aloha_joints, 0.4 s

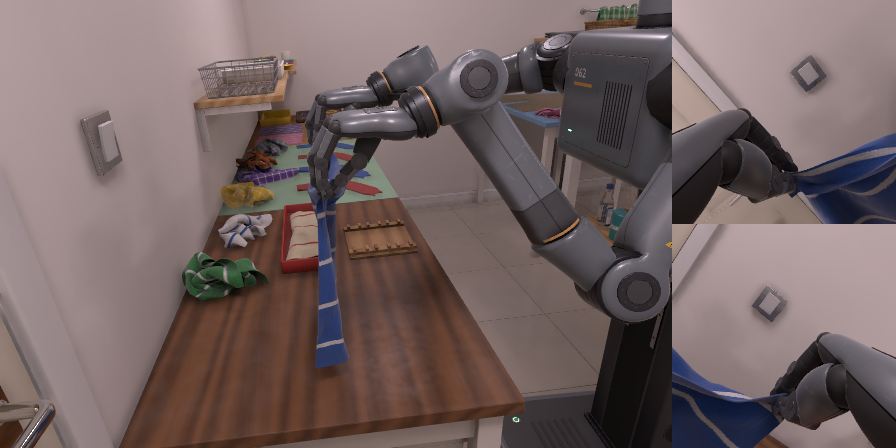R joints 66 46 -62 115 14 -82 80, 638 -18 1130, 50 1 -87, 87 2 50, 0, tips 16 40 124, 24 51 125, 6 49 125, -13 48 121. L joints 27 15 -6 122 0 -82 20, 630 220 1135, 50 2 -86, -86 -2 -50, 0, tips 16 -38 125, 24 -53 126, 6 -52 125, -13 -48 121. Torso joints 664. Base. Camera 632 783 1325, -1 -91 -41, -100 5 -8
[0.477, 0.265, -0.108, 2.131, -0.009, -1.424, 0.341, 0.00, 0.016, -0.038, 0.125, 0.024, -0.053, 0.126, 0.006, -0.052, 0.125, -0.013, -0.048, 0.121, 1.147, 0.800, -1.075, 2.016, 0.251, -1.423, 1.389, 0.00, 0.016, 0.040, 0.124, 0.024, 0.051, 0.125, 0.006, 0.049, 0.125, -0.013, 0.048, 0.121, 0.664, 0.000, 0.000, 0.000]

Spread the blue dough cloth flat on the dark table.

[0.477, 0.265, -0.108, 2.131, -0.008, -1.425, 0.341, 0.00, 0.020, -0.071, 0.110, 0.022, -0.033, 0.117, 0.006, -0.042, 0.121, -0.013, -0.048, 0.121, 1.147, 0.800, -1.075, 2.016, 0.252, -1.422, 1.388, 0.00, 0.021, 0.067, 0.111, 0.023, 0.034, 0.117, 0.006, 0.040, 0.120, -0.013, 0.047, 0.121, 0.664, 0.000, 0.000, 0.000]
